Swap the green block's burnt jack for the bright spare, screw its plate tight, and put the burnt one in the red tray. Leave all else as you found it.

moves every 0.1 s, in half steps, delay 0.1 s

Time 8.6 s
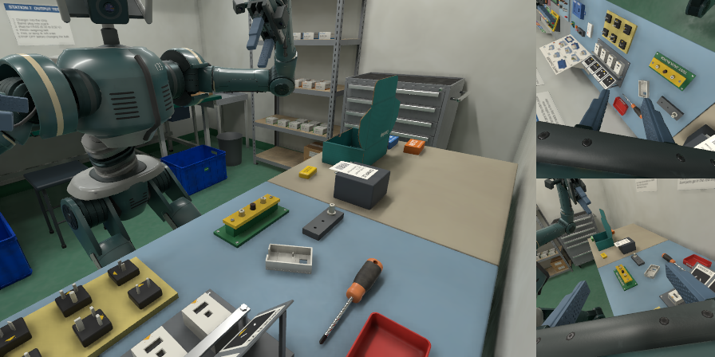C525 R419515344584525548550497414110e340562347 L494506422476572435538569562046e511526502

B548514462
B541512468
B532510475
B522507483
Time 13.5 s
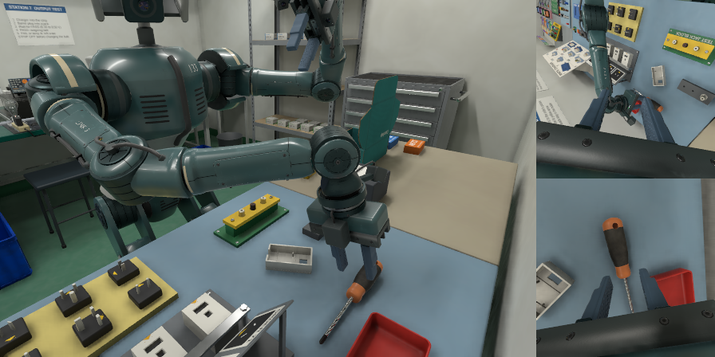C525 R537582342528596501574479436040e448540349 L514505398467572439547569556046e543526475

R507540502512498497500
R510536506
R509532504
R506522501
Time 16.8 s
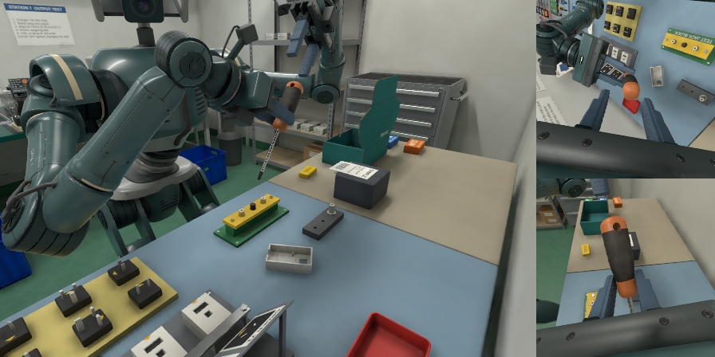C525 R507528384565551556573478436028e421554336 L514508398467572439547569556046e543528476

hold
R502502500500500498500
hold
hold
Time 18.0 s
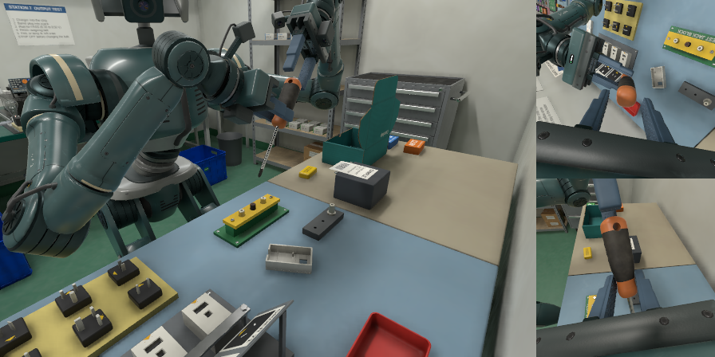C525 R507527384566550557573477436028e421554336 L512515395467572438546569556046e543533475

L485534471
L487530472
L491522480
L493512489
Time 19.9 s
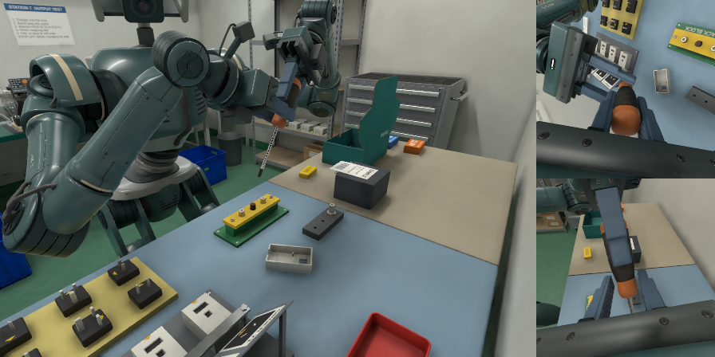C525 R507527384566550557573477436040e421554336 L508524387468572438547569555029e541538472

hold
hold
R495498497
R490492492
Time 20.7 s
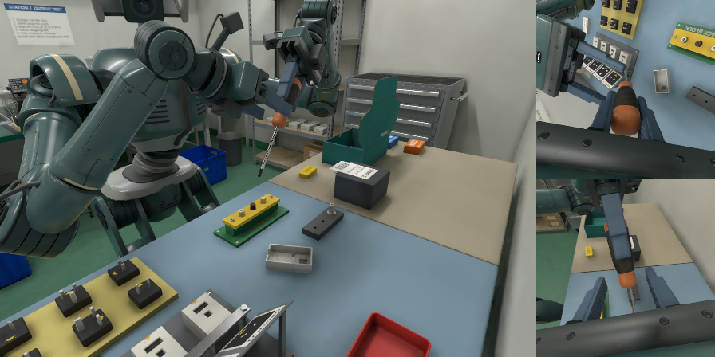C525 R502524380566550557573477436056e418553334 L508524387468572438547569555029e541538472

R468512477505512513500 L498498499502502500500
R471532482509518520500 L494496499505504497500
R476544485510522524500 L487490499513506493500
R476550487510522524500 L481484497520510489500
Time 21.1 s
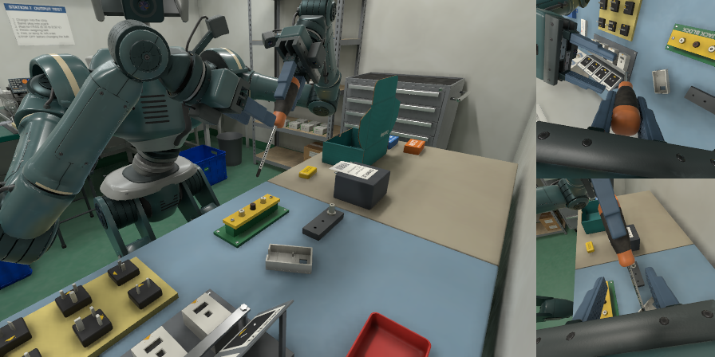C525 R495527376565554553568489427056e412554332 L507524387468574441549566557029e541536470

R477550489508522525500 L472484497523514486500e492440452
R474550488510524524500 L466488496527516483500
R474550488510524524500 L464494496526516481500e488416466
R474550488510522524500 L462504497526516481500e486416475
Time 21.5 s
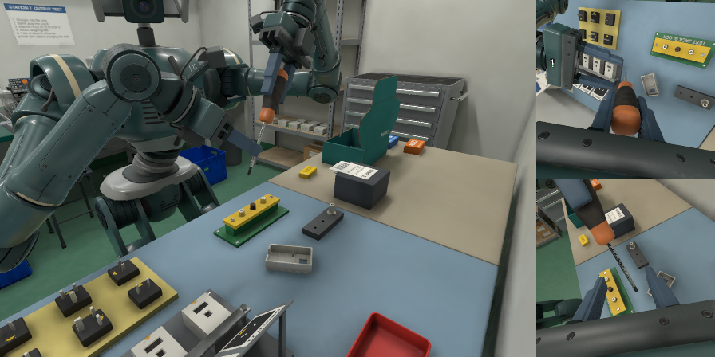C525 R490538373563562546554507416056e404556331 L500521386472587460562549561029e539525460

R475550490511522526500 L463516499524516480500e481430472
R475550490511522526500 L458530496524516480500e478444470
R475552490508522525500 L456546496522516480500e477446475
R475552490508524525500 L454562499522516480500e474458469
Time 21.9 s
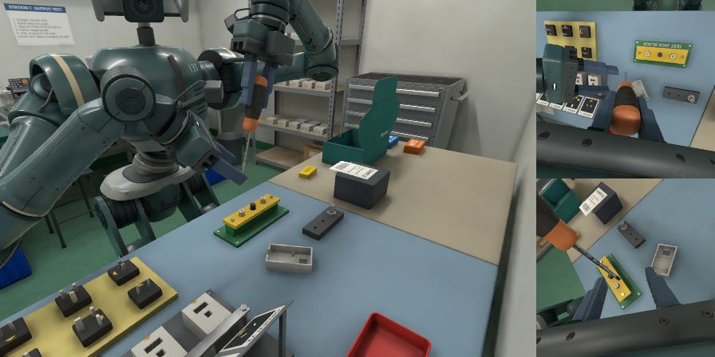C525 R485549371558570541536522410056e397558331 L492526385483596480575526560029e536509455

R475550490511524526500 L457574500522514480500e473484459
R474548488511522526500 L459580500520512481500
R472550488510522524500 L465570500515510484500
R473550490510524524500 L475548500510508489500
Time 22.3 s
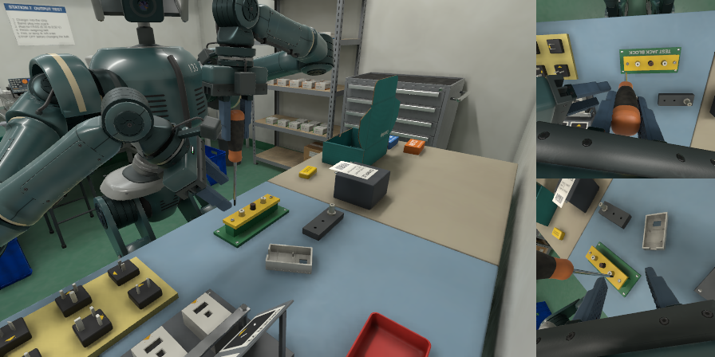C525 R479560368551578537515535407056e391559332 L483542386496600496584505554029e530505446

R473548492510524524500 L488526501505518495500
R473550490511522526500 L496510501501538498500e496486501
R475548490508522525500 L500500500500540500500e498478507
R475546492508522523500 L500496498500522500500
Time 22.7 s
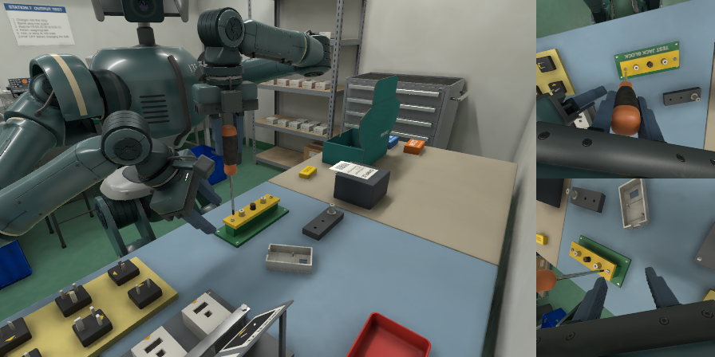C525 R474572366542583536491543410056e385560333 L480547386500600500593500537029e528505443

R480538493507518519500
R484526496506512515500
R491514498504506507500
hold
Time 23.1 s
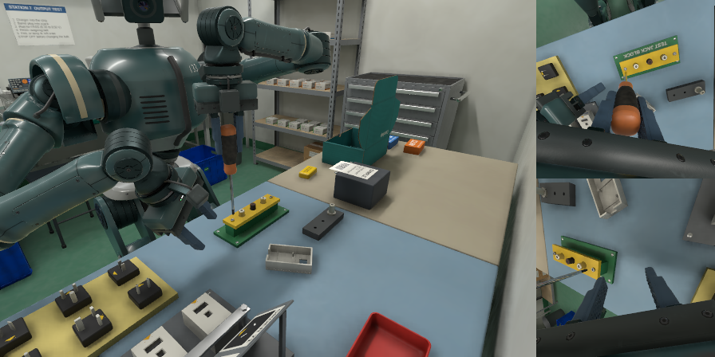C525 R470579365536587535475545414056e382561333 L480547385500600500595500532029e527504443

R500500498500500500500
hold
R500500500
L499504502
L496510507
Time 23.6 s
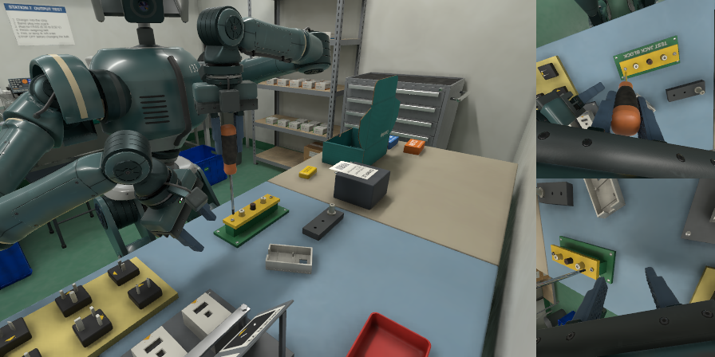C525 R470579364535587535475545415056e382561333 L480547385500600500595500532029e527504443

L496514507
L497514503
L500516500
L500516500
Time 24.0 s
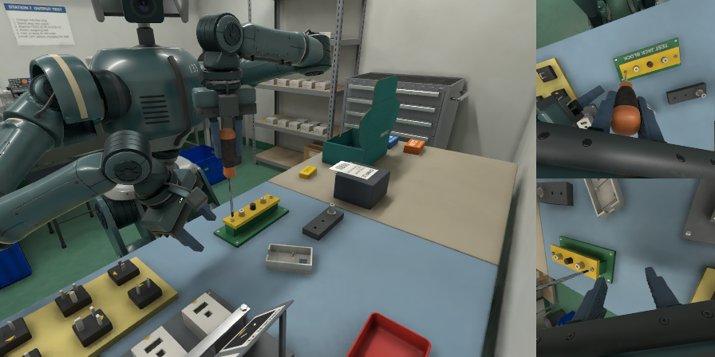C525 R470579365535587535475545415056e382561333 L479550387500600500595500532029e528505443

L500512500
L500510500
L500510500
hold
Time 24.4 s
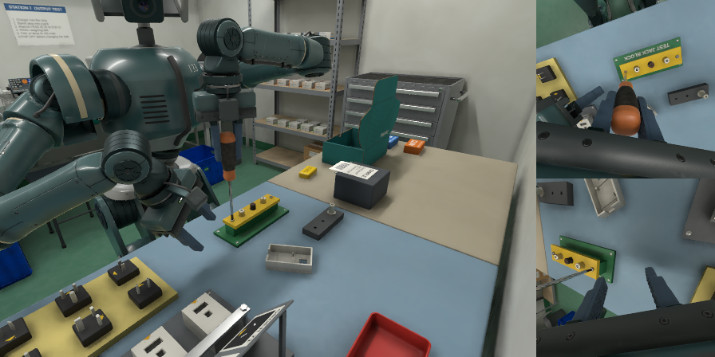C525 R469579365536587535475545414056e381561333 L479551386500600500595500532029e528506443

hold
L500510500500456500500
L500510500502410501500
L500510500502392501500
L498506500500390500500
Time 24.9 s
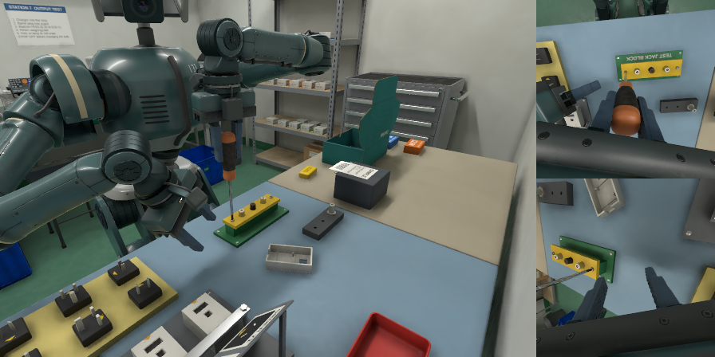C525 R470579365536587535475545414056e381561333 L479551387500600500580500560029e528505443

L498506500500390500500
L500506498500390502500e495478503
L500506498500388502500
L498506499500388502500
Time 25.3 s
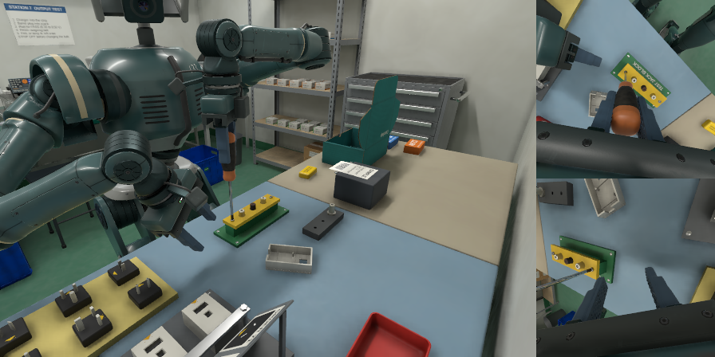C525 R470579365536587535475545414056e382561333 L479551387501600500512500599029e527500444

L498506499500390500500
L497506497500390500500
L499506496499390502500
L499506496499390502500e494476508
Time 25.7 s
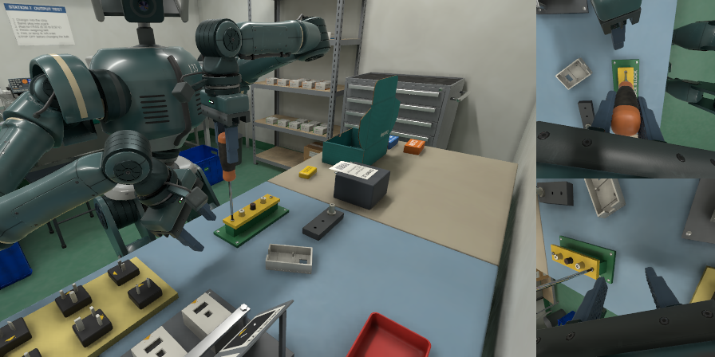C525 R470579365536587535475545414056e381561333 L479551387501600501443500582029e526496445

L499506496498390500500
L497506497498390500500
L499506496498390500500
L499506496498390500500
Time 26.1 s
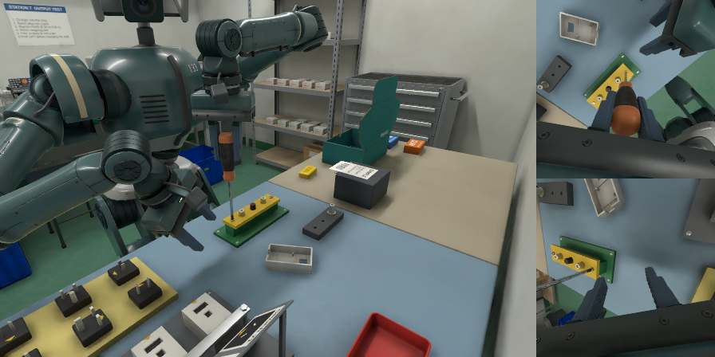C525 R470579365536587535475545414056e381561333 L479551387501600501401500516029e524490446

L499506496498390500500
L499506496498388499500e482466509
L500506498498388499500
L500506498498390499500
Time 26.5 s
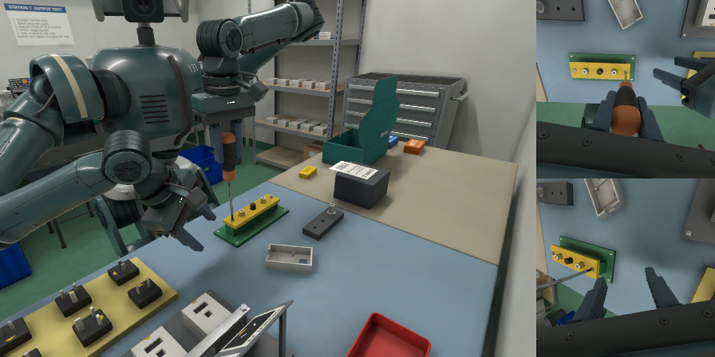C525 R470579365535587535475545414056e381561333 L479551387500600502428501431029e520484448

L501506498498392500500
L501506498498390500500
L499506496498390499500
L499504496500400498500
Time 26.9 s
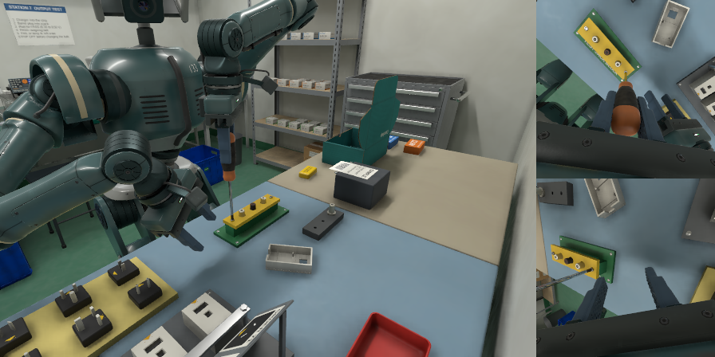C525 R470579365536587535475545414056e382561333 L480551387499600501490501400029e516477449

L500496498498452500500
L500488498498510500500
L500486498498558500500
L500494500498588499500e520520497
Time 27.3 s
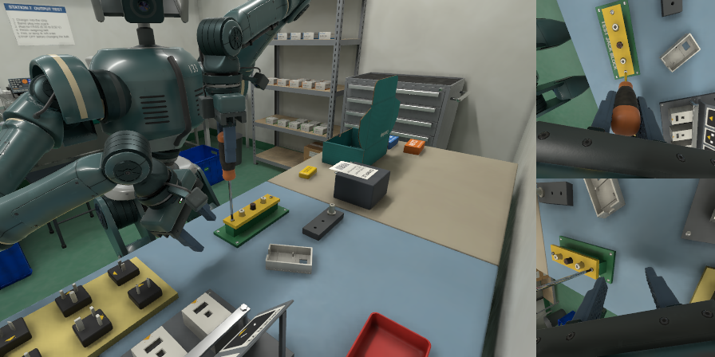C525 R470579365535587535475545415056e382561333 L479550386500600501536501407029e513474450

L500500500498600500500
L500500500500602500500
L500500500500602500500
L500500500500602500500
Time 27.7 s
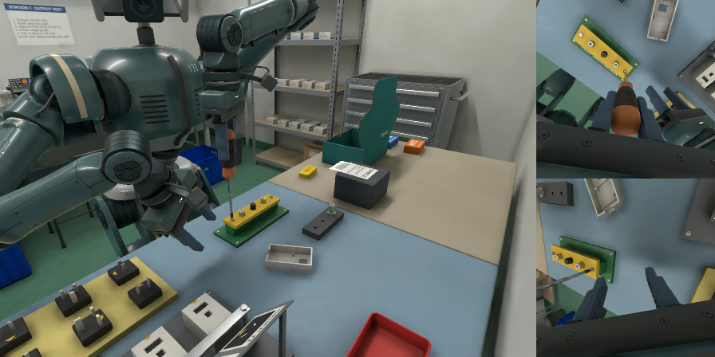C525 R470579365536587535475545414056e381561333 L479550386500600500476500403029e518480449

L500500500498602500500
L500500500498602500500e513522495
L500500500500602498500
L500500500500604498500
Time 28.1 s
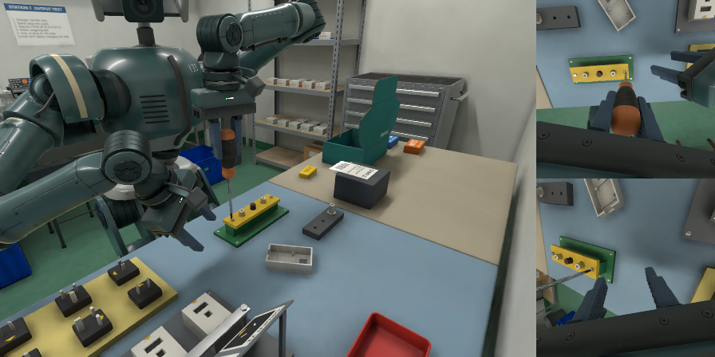C525 R470579365536587535475545415056e381561333 L479550386500600500416500447029e522486448

L500500500500604500500
L500500500498602500500
L500500500498602500500
L500500502500602500500
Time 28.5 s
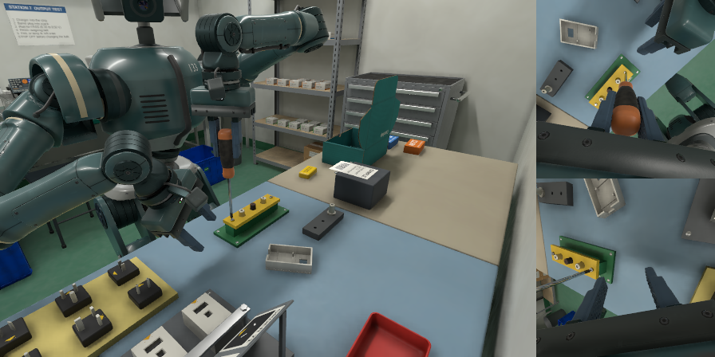C525 R470579365535587535475545415056e381561334 L479549386500600500405500530029e525492446

L500500502500602500500e505520495
L498500500500604500500
L498500500500604500500
L500502500500602500500
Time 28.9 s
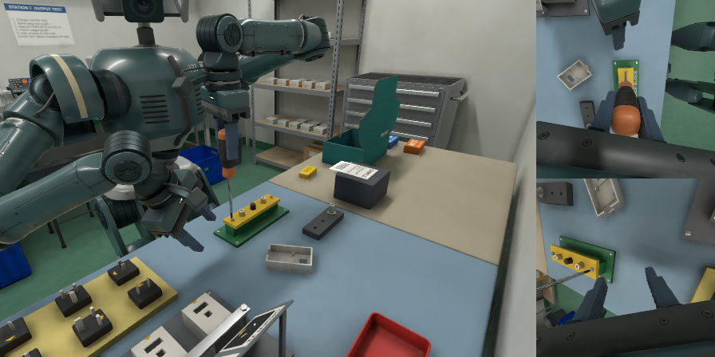C525 R470579364535587535475545415056e381561333 L479549386500600500452500588029e526497445

L500500502500602500500
L500500502500604500500e503516497
L500500500498604500500
L500500500498602500500
